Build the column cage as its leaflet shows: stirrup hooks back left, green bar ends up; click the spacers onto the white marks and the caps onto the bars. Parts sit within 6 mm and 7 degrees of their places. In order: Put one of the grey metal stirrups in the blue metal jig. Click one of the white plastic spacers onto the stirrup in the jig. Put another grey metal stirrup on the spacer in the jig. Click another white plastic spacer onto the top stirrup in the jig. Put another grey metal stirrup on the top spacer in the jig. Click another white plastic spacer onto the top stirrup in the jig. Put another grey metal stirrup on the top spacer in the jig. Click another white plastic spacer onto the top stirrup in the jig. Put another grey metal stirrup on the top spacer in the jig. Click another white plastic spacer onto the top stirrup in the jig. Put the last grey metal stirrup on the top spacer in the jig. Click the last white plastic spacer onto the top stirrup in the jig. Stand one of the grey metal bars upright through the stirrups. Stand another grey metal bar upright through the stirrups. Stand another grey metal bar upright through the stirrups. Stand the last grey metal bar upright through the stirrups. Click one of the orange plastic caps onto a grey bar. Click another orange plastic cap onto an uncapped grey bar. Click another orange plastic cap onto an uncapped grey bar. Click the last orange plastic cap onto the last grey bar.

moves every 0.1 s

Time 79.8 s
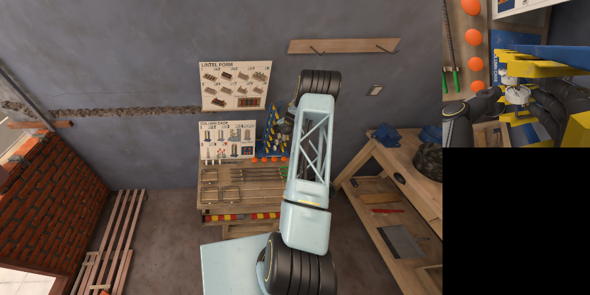C547 R603714476499596529495471596051t500463676i530534678m500537678r470534678e573569377

Rm500497500
Rm500498500
R500499500
R500493499501500500500
R500487497t500502500i500499500m500498500r500498500
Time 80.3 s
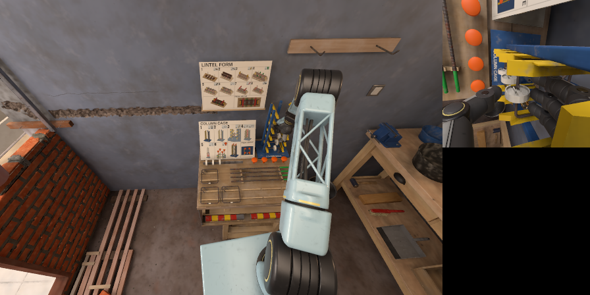C547 R603713476499595530495470595048t500463676i530534678m500535678r470534678e573568377

R500483496502500500500t500506500i500495500m500495500r500495500
R499484496t500509500i500492500m500491500r500491500
R499489498t500511500i500490500m500489500r500489500
R500493499t500512500i500489500m500489500r500488500
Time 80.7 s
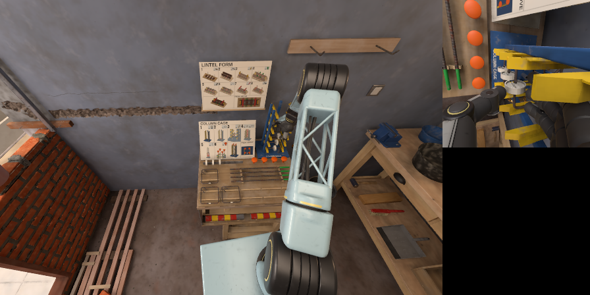C547 R603707475499595531495469595030t500472676i530525678m500525678r470525678e573563374

R500498499t500502500i500500501m500499500r500499500
Rt500510497i500496499m500495499r500495499
Rt500502500i500499500m500498500r500498500
Rt500505500i500495500m500495500r500495500
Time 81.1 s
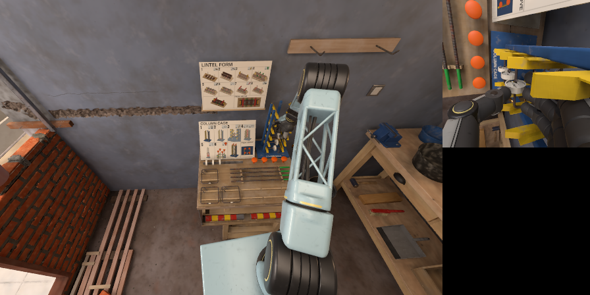C547 R603706475499595531495469595018t500479675i530522678m500520678r470520678e573563374

Ri500496500m500496500
Rt500501500i500499500m500499500r500499500
R500500500501500500500t500511496i500494498m500494498r500494498
Rt500501500i500499500m500499500r500499500
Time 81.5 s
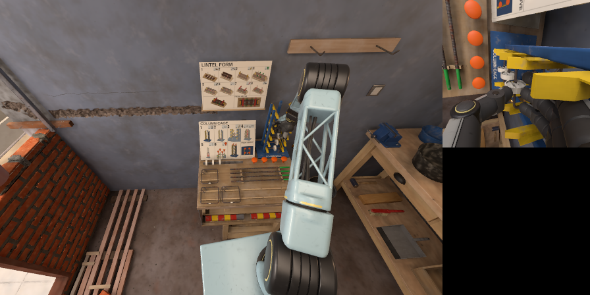C547 R603707475499595532495468595009t500484674i530517677m500516677r470515677e573563373

Rt500503499i500498499m500498499r500498499
Rt500496502i500500501m500501501r500502501
hold
R500501500
R500503501
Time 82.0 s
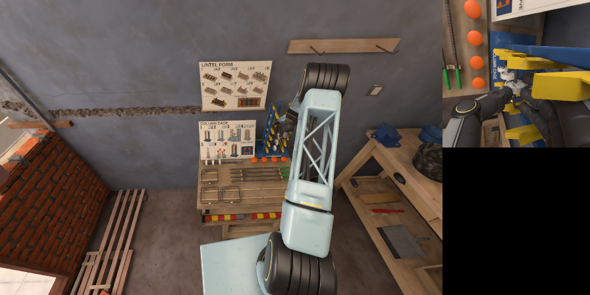C547 R603707475499595532495468595012t500482676i530517678m500517678r470516678e573563373

R500505501
R500507500
R500510500
R500513500
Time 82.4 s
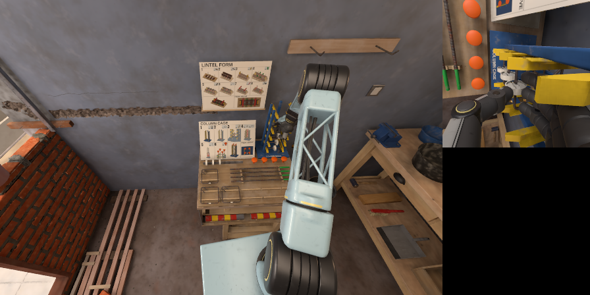C547 R603708476499595532495468595013t500483675i530517678m500519679r470517678e574564374

R500516500t500498501
R500519501t500497501m500495499
R500520501t500496502m500494499
R500522502t500495503m500492499
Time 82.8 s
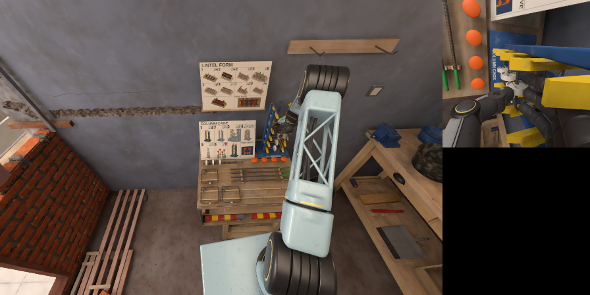C547 R603709476499594533495467594015t500484674i530517678m500522679r470517678e575564375

R500522502t500497502i500499500m500496499r500499500
R500523502t500500501i500498499m500495499r500498499
hold
hold
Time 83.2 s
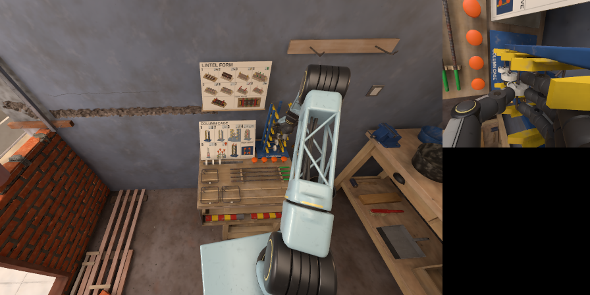C547 R603709476499594533495467594015t500486672i530515677m500524678r470515677e575564376

Ri500499500r500499500
hold
R499520503
R499511503t500496502i500502500m500495499r500502500
R499500503t500490503i500507501m500498500r500507501
R499491503t500487503i500510501m500501500r500511501
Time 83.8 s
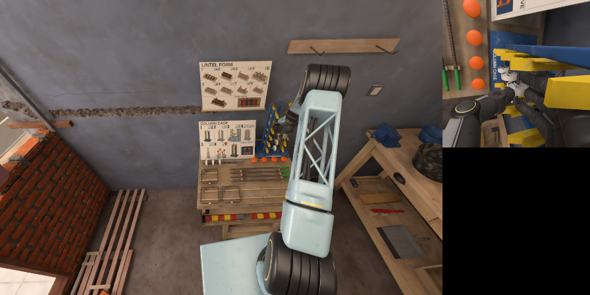C547 R603709475499595533495467594015t500485673i530515677m500524678r470515677e574564374

R500483499499500500500t500494503i500501500m500501500r500501500
R500479486t500503500i500495499m500498500r500495499
R501481471t500507499i500493499m500497499r500492499
R503488456t500500501i500500501m500499500r500500501
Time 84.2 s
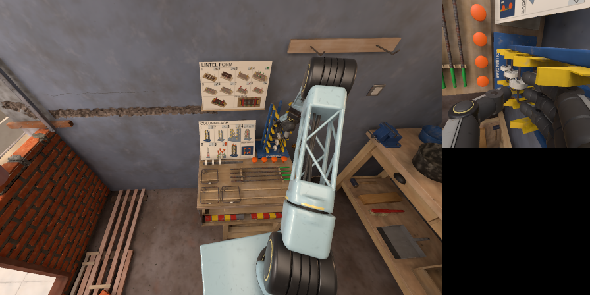C547 R603701469499595532495468595018t500481675i530517677m500522678r470517677e574556369

R503494447t500500501i500500501m500497501r500501501
R498500443m500497500
R491505445499500499500m500495500
R479511451498500499500m500497500
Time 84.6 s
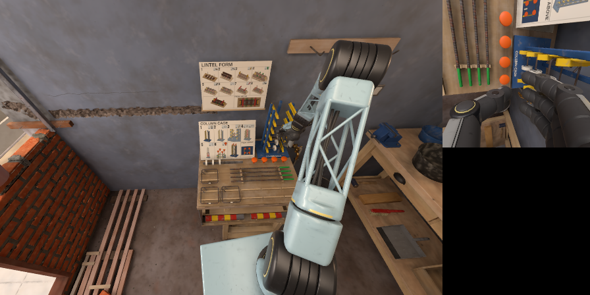C547 R602701447499595532495468595015t500480676i530517678m500519678r470518678e578544358

R467516459498500499500
R461519464498500498500
R458520466498500498500
R456521467
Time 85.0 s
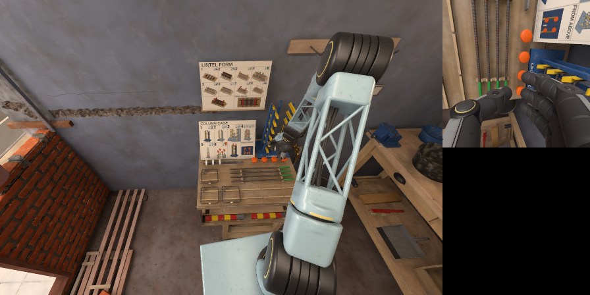C547 R587708431502595530494470595014t500481676i530517678m500518678r470518678e573540356

R456521467499500499500
R457521467499500499500
R457520467499500499500
R456520467e488506509
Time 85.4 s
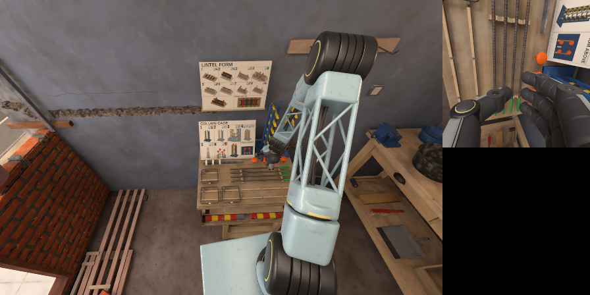C547 R570716417503596529494471595014t500481676i530517678m500518678r470518678e566541359

R456521467500500500500
R457521467
R457520467501500501500
R457520467
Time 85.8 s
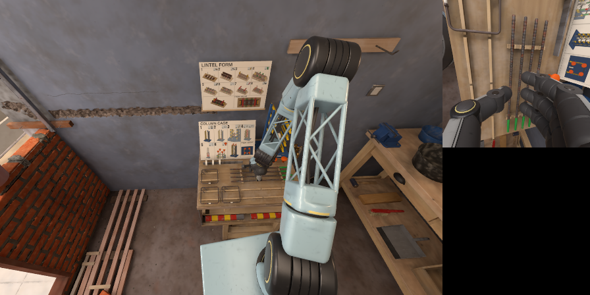C547 R554724405504595530494470595014t500481676i530517678m500518678r470518678e563545363

R458520467501500502500
R457521467501500502500
R457521467502500502500e496529522
R456521467502500502500
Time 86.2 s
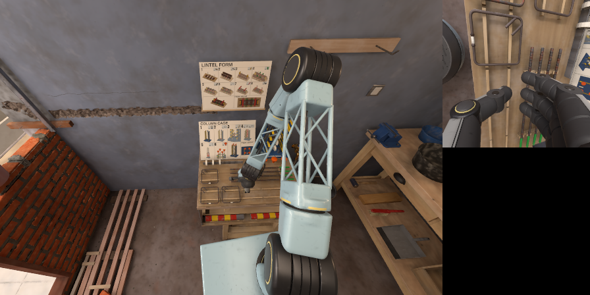C547 R534733390502595532494468595014t500481676i530517678m500518678r470518678e560555371

R458521466502500502500
R462524465501499502500
R469528464501499502500
R482530469
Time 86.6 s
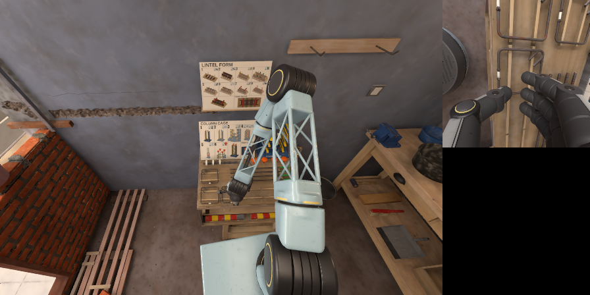C547 R519743376499594534495466594014t500481676i530517678m500518678r470518678e553571382

R492527475e500544519
R498516486
hold
R500500499
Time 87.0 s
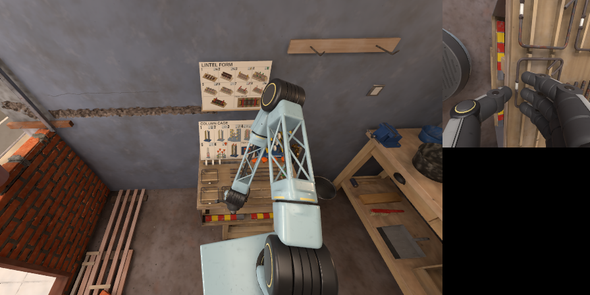C547 R516750369499594534495465594014t500481676i530517678m500517678r470518678e552583387

hold
R500502501
R501509505
R501516507
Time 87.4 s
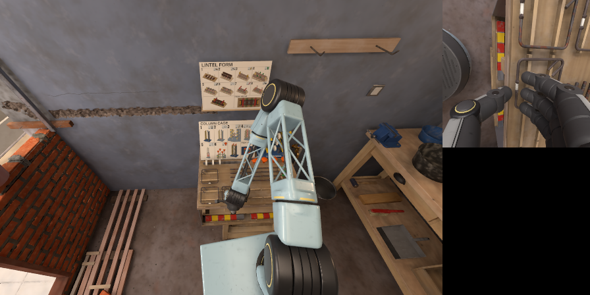C547 R516751369499594534495466594014t500481676i530517678m500517678r470518678e553584387

R501519508500501500500
R500517507
R500510503
hold
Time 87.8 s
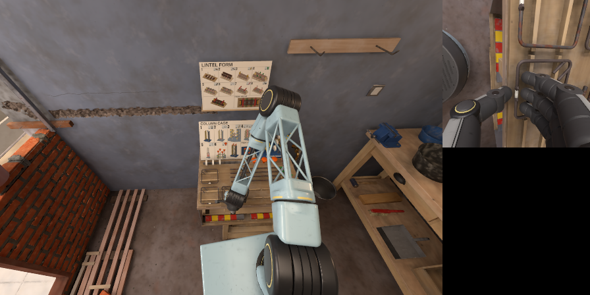C547 R516758372499594534496466594013t500481676i530517678m500517678r470517678e552591389

R500500500i500501500
Rt500503500i500496500m500496500r500496500
Rt500505500i500494500m500495500r500495500
Rm500495500r500494500
Rt500505500i500494500m500495500r500494500
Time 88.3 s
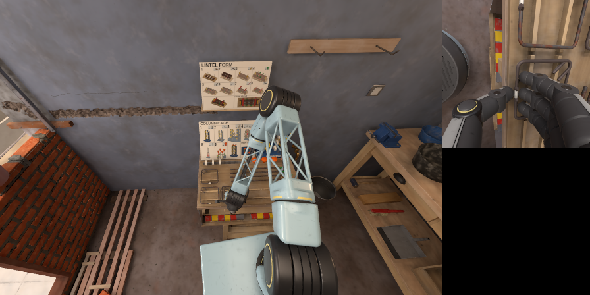C547 R516758372499594534496466594006t500484676i530512679m500513678r470513678e552591389

Rt500505500i500494500m500495500r500494500
Rt500500499i500499500m500494500r500499500
Rt500512494i500493496m500494497r500493496
Rt500524487i500487493m500489494r500487493
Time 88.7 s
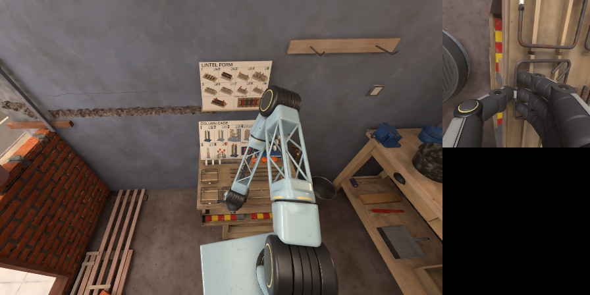C547 R516758372499594534496466594003t500484676i530510679m500510679r470511679e552591389

Rt500534481i500482491m500484491r500482491
Rt500532482i500483492r500483492
hold
hold
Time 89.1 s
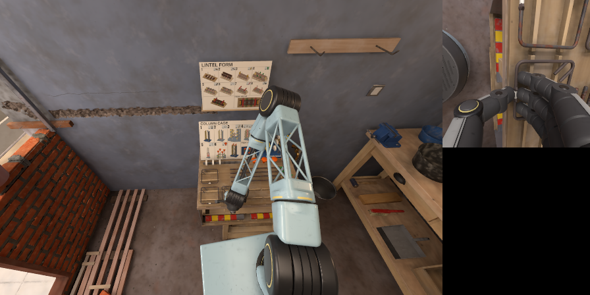C547 R516758372499594534496466594000t500486675i530509678m500510678r470510678e552591389

R501483501
R504467502
R514456508e513447479
R526457514e523444473
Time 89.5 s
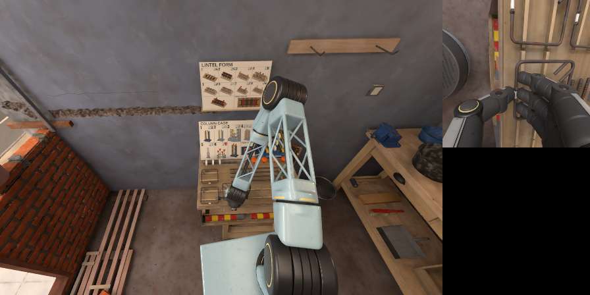C547 R519748373499594534496466594000t500487675i530509678m500510678r470510678e554578385

R538462521499500500500e530446469
R543469524e531453469
R545473526499499500500e530459469
R547474526498499499500e526462468
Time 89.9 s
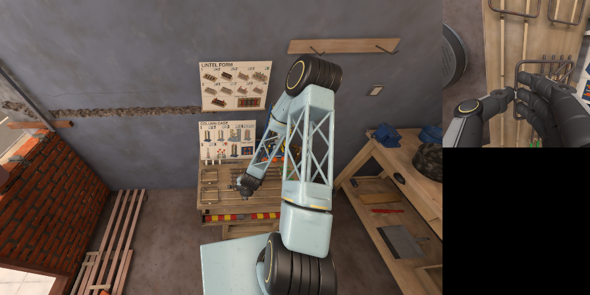C547 R535734383499594533495467594000t500487675i530509678m500510678r470510678e566558372

R547473526498500499500e522464468
R547473526e518468469
R547474526499501500500
R547474525
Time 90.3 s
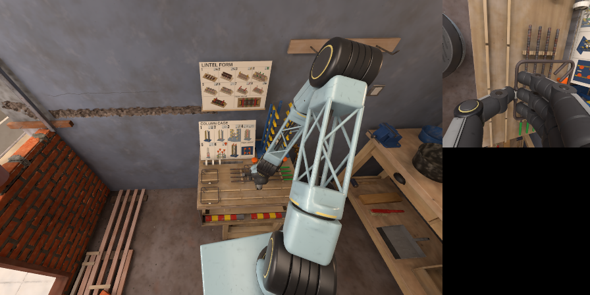C547 R554723393499595530495469595000t500487675i530509678m500510678r470510678e574544359

R546473525
R546473525
R547474526501500500500
R546474526
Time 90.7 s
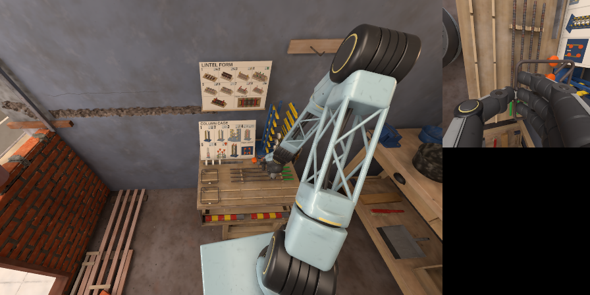C547 R573712404499595530495470595000t500487675i530509678m500510678r470510678e580536349

R547474525502500500500
R546474524
R546474525502500500500
R544475529503500500500
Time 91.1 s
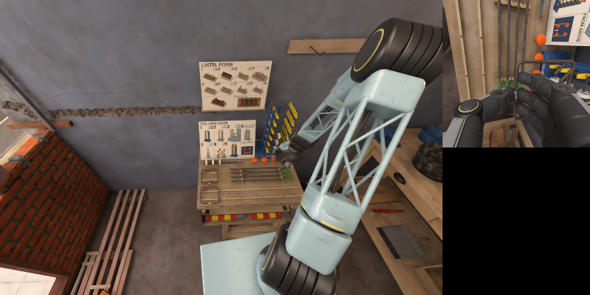C547 R590703413499595532495468595000t500487675i530509678m500510678r470510678e586532341

R537480536
R528486543502500500500
R514493544
R504498537
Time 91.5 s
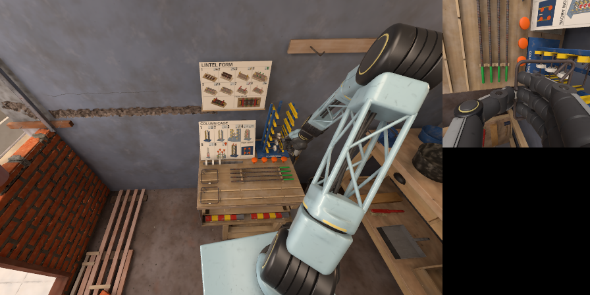C547 R605695431498594534495466594000t500487675i530509678m500510678r470510678e589535343

R500500521
hold
R500499500
hold
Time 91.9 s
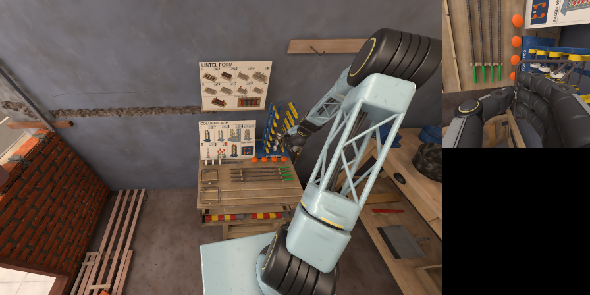C547 R605696436498594534495466594000t500487675i530509678m500510678r470510678e588537346

hold
R498500500501500500500
R498500509500500500500
R498501524498501500500t500530483m500484492e485510520
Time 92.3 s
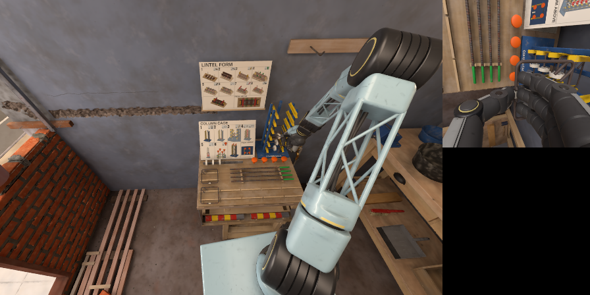C547 R604695437498594534495466594000t500487675i530509678m500510678r470510678e588538347

R498503541496501500500e478518530
R497504550496501500500e478525535
R498502552497500500500e482527533
R498500550
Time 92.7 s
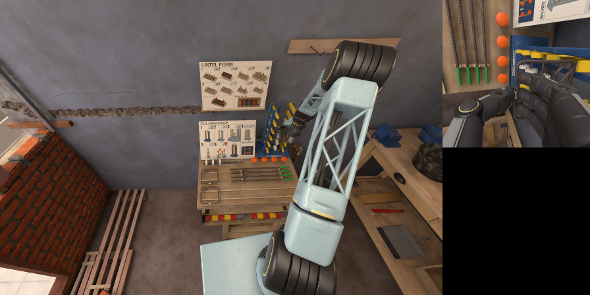C547 R604697453498596529497470595000t500487675i530509678m500510678r470510678e580547360

R498500545501500500500
R498501540
R498501533
R498501525
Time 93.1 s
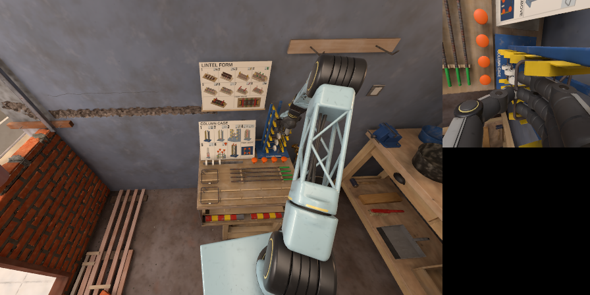C547 R602698473498596529497471596000t500487675i530509678m500510678r470510678e577557369

R499501516t500516493i500491496m500491496r500491496
R501500507t500501500i500499500m500499500r500499500
R501500502t500499500i500501500m500501500r500501500
hold
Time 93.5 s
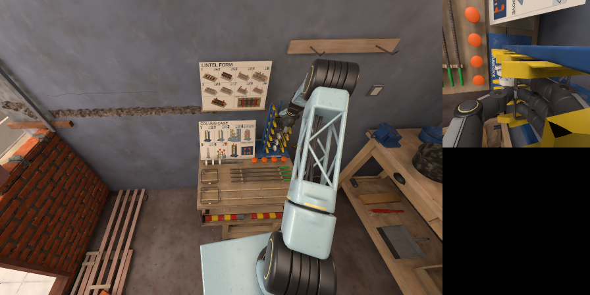C547 R602698477498596529496471596003t500484676i530511678m500511678r470511678e576560371

Rt500500499i500501499m500501499r500501499
R500500499t500500499
Rt500497500i500504500m500504500r500504500
Rt500496500i500504500m500504500r500504500
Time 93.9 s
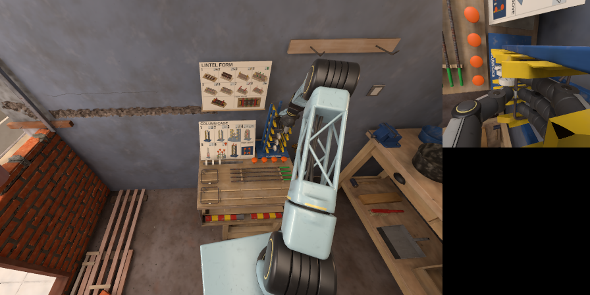C547 R602698477498595530497470595008t500483675i530513678m500514678r470514678e576560371

Ri500503500m500503500r500503500
R500495496502500500500t500497500i500504500m500504500r500504500
R500485490504500500500t500494500i500507500m500507500r500506500
R501481478t500491500i500510500m500509500r500509500
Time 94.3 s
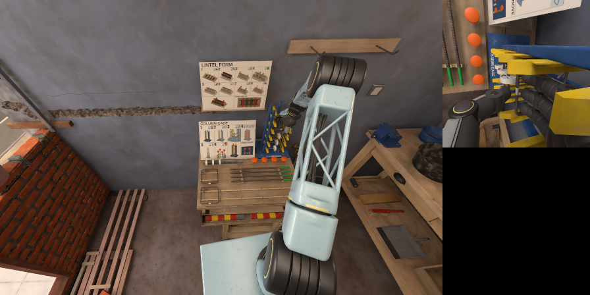C547 R602694475498594533497467594018t500478675i530519678m500519678r470519678e577556368

R501486465t500488500i500511500m500511500r500511500
R502494455498500500500t500487500i500512500m500512500r500512500
R502497448496499499500t500487500i500512500m500512500r500512500
R495500451496499499500t500492500
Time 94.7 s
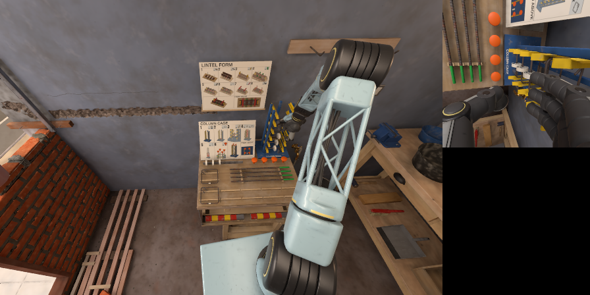C547 R603692456499595531496469595046t500464675i530533678m500533678r470533678e578545358

R484506460496500500500t500496500
R471514475496500500500
R459521488496500500500
R451525496496500500500
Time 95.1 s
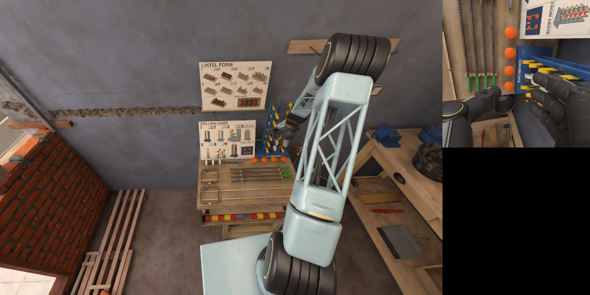C547 R590698446499596527496473596051t500462675i530536678m500536678r470536678e573541357

R448526498497500500500
R448526499497500500500
R448526499
R448527499498500500500
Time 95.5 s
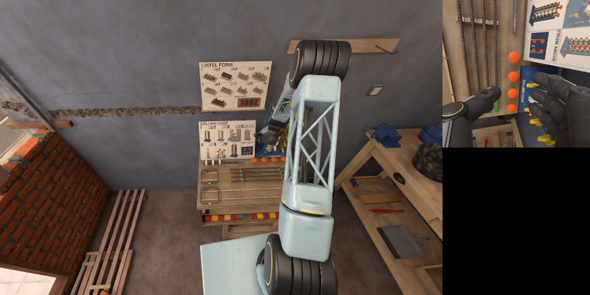C547 R572708446499597524496476597051t500462675i530536678m500536678r470536678e560546364

R448526499498500500500
R449526499
R448526499499499500500
R448526498
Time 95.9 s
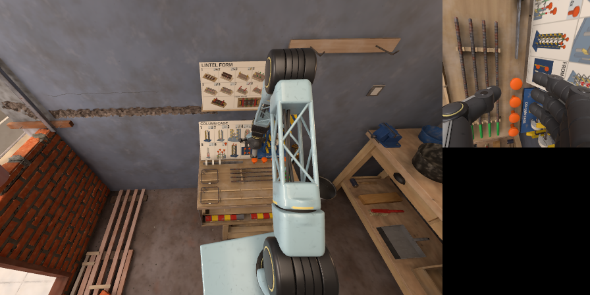C547 R548720445499598521495479598051t500462675i530536678m500536678r470536678e545552370

R448525499
R448526498
R449526499
R449526499501500500500
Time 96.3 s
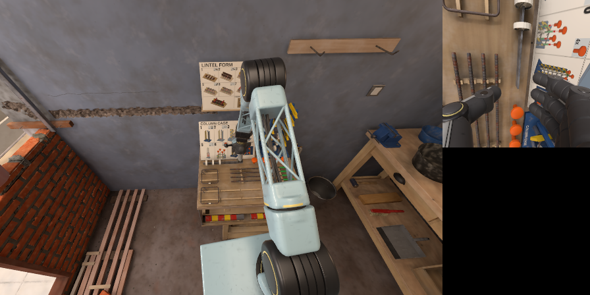C547 R526731445499598521495479598051t500462675i530536678m500536678r470536678e529560375

R449526499
R449526500501500500500
R450527503501500500500
R455525507
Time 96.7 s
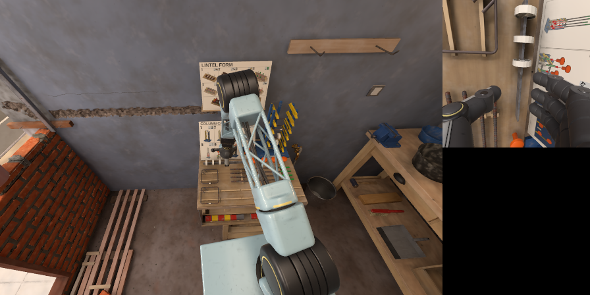C547 R506742446499598522495478597051t500462675i530536678m500536678r470536678e512570376

R463521511501500500500
R477513511
R490506506
hold
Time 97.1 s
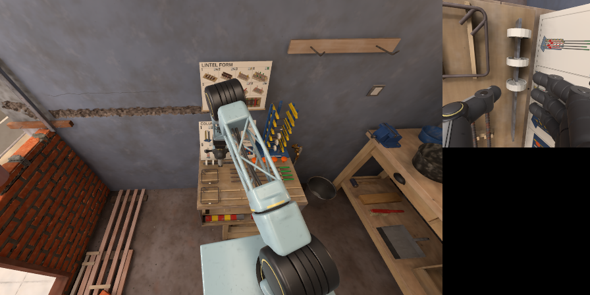C547 R497747449499597523495477597051t500462675i530536678m500536678r470536678e502578377

R500499499
hold
R499500500
R501502501
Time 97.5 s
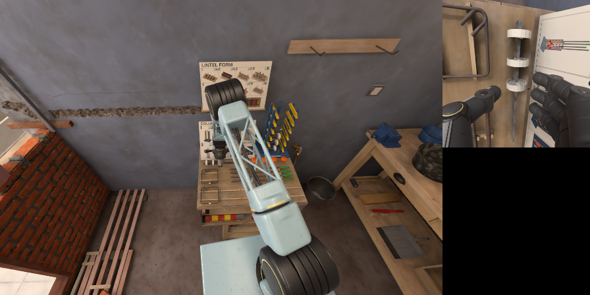C547 R497747449499597523495477597051t500462675i530536678m500536678r470536678e502578377

R501510503
R501520505
R500524505
R499521504
